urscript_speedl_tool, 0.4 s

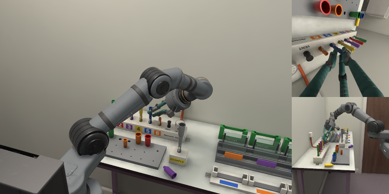R 48 700 1071, -62 67 42, -76 -37 -53, 19. Base. Camera 1641, 1 50 87, 100 -2 0

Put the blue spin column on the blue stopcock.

speedl(in_tool([0.016, -0.011, 0.018, 0.00, 0.00, 0.00]), a=5)
rq_move(239)
set_base([0.000, 0.000, 0.000])
